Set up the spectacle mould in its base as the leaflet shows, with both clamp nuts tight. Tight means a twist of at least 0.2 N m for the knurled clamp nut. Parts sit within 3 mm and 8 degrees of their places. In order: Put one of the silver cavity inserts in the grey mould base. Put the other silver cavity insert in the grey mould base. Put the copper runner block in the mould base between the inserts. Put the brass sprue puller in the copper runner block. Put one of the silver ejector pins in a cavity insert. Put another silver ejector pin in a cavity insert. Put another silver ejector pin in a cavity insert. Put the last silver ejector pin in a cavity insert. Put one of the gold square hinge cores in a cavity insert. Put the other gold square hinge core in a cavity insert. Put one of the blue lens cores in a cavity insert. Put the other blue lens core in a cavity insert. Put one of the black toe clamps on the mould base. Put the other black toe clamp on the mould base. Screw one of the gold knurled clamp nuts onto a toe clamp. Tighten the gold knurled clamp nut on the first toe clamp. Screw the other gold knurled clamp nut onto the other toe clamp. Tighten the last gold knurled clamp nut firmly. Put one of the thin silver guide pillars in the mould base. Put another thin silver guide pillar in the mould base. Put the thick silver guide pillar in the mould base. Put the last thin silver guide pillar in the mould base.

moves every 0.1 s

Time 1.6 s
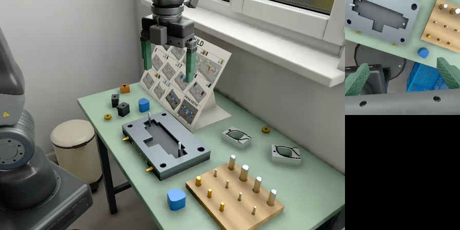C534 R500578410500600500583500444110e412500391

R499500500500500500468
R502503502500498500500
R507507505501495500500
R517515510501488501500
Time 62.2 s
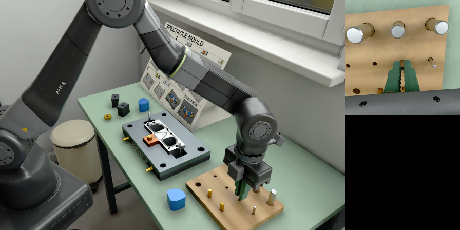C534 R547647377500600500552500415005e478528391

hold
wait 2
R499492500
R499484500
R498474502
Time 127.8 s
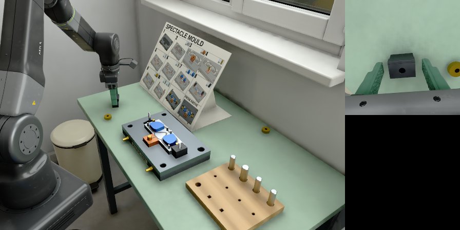C534 R445650502500600500511500401062e417520450

R500499499501500500460
hold
R500499499500500500460
hold
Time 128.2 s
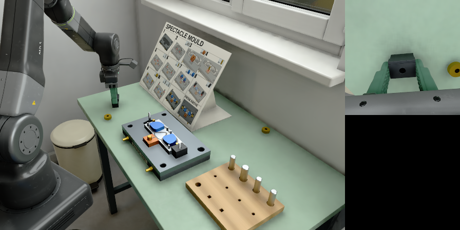C534 R445650502500600500511500401039e417520450

hold
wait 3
R500491499
R501482497500501500500
R508473490500507500500
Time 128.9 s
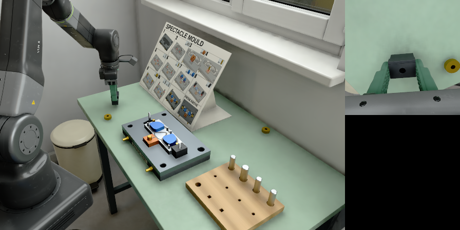C534 R446645501500600500510500400039e417518448

R516468482500513500500
R525471471500521500500
R531477463500527500500
R534481461500529500500
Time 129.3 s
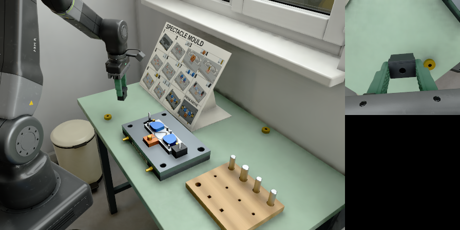C534 R457634489500600500477500403039e420511435

R534481460500529500500
R533481460500529499500
R533481460500529499500
R534481461499529500500
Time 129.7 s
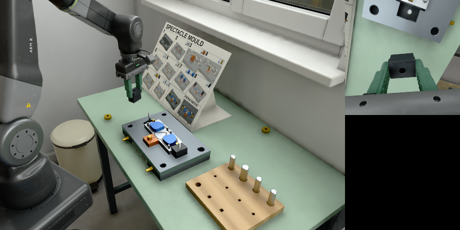C534 R471626472500600501438501421039e423507423

R534483461499529500500
R529493466500525500500
R523504473500520499500
R513513485499512499500
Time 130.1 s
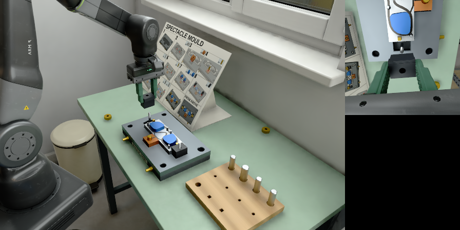C534 R483625459500600501415501447039e427505416

R504515495
R500510499
hold
hold
hold
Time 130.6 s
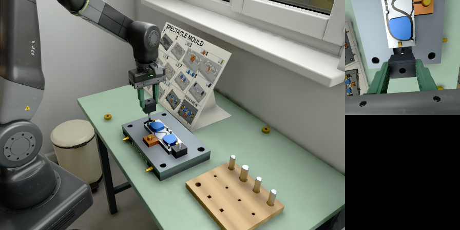C534 R483629458501600500415500448039e429506418

R499502500
R499504500499500500500
R499504500
R500503500
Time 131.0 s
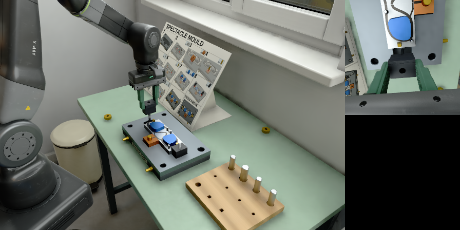C534 R483630458501600499415500448039e430507419

R500503499
R499503499
hold
hold
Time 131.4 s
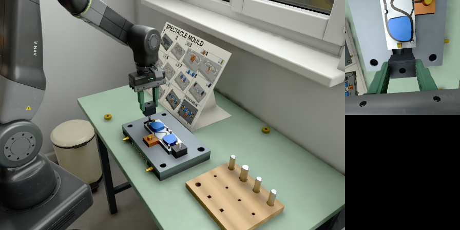C534 R483632458501600499415500448039e430507420

hold
R500506499
R500514499
R500520500
R499521500
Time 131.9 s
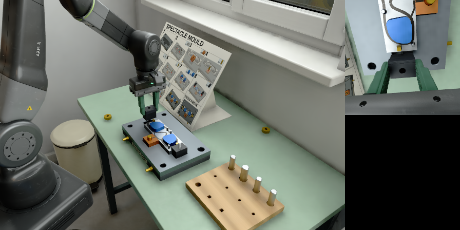C534 R483637458500600499415500448039e433509423

R499517499
R499512499
R500510499
R500510500
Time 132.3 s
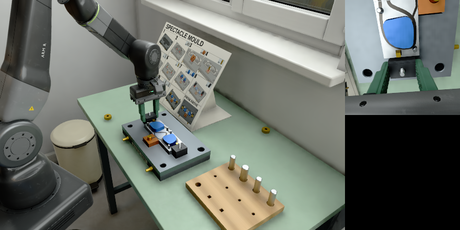C534 R483644458501600499415500448039e436512427

R499506500
hold
hold
R500500499500500500514
R500500499500500500508
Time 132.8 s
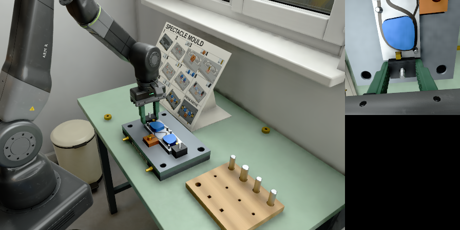C534 R483645458501600499415500448039e437512428

hold
hold
hold
hold
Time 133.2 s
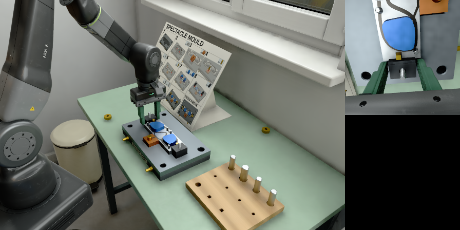C534 R483645458500600499415500448047e437512428

hold
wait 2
R499492500
R499484500
R499473500500498500500
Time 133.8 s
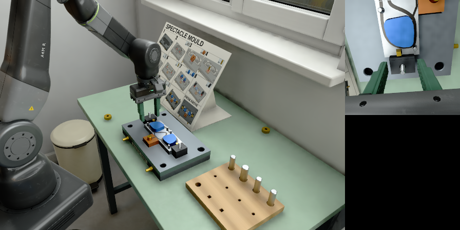C534 R483641458501600499415500448047e435511426

R497468500500493500505
R492477502500479500500
R488491505500465501500
R486500506499458501500
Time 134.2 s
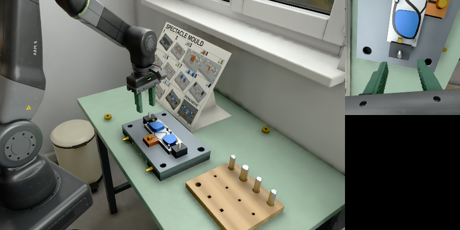C534 R480633460500600499440499420051e430508421

R486501506500457500505
R486501506500456500497
R485501505500456501500
R486502506500457501500
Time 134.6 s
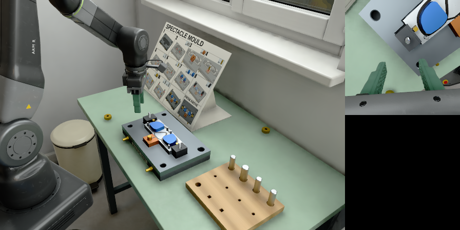C534 R474634463500600499500499400052e427507422

R486501506500457501507
R486501506500457501500
R486501505500457500500
R486502505500456500500
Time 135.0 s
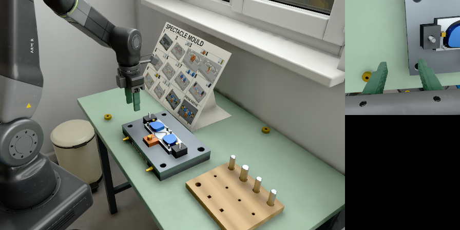C534 R468635465501600499560499420049e424507423

R485501505500456501500
R486501506500457501500
R486501506500457500500
R486502505500457500500
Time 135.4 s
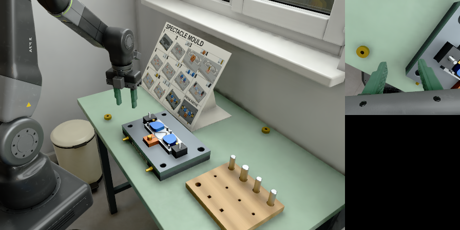C534 R462636468501600499596499472049e422507423

R486501505500457501500
R486501506500456501500
R486501506501456500500
R486502505501457500500
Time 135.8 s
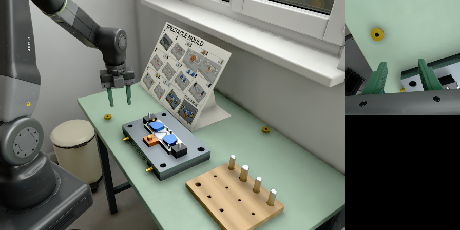C534 R456636471501600500593500536049e419507424

R486501505500457500500
R486501506500457500500
R486501506500457500500
R486501505500456500500
